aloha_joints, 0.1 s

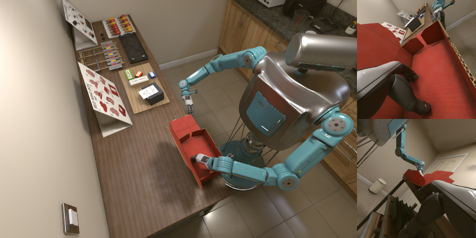R joints 4 52 -19 67 143 -72 -117, 365 -336 840, 24 59 -77, 29 71 64, 96, tips 15 -11 123, 21 105 125, 4 104 125. L joints 44 13 -43 82 50 -70 -25, 507 21 897, 1 -1 -100, -44 90 -1, 71, tips 15 -4 125, 21 -89 125, 4 -90 125. Torso joints 366. Base. Camera 790 285 1897, -26 -49 -83, -88 48 -1
[0.763, 0.221, -0.745, 1.435, 0.869, -1.215, -0.434, 0.74, 0.015, -0.004, 0.125, 0.021, -0.089, 0.125, 0.004, -0.090, 0.125, 0.068, 0.908, -0.326, 1.167, 2.490, -1.257, -2.037, 1.00, 0.015, -0.011, 0.123, 0.021, 0.105, 0.125, 0.004, 0.104, 0.125, 0.366, 0.000, 0.000, 0.000]

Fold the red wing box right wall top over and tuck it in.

[0.752, 0.220, -0.748, 1.410, 0.874, -1.197, -0.456, 0.58, 0.015, -0.012, 0.125, 0.021, -0.089, 0.125, 0.004, -0.090, 0.127, 0.038, 0.968, -0.261, 1.319, 2.451, -1.231, -1.910, 0.99, 0.015, -0.008, 0.124, 0.021, 0.101, 0.126, 0.004, 0.105, 0.125, 0.365, 0.000, 0.000, 0.000]
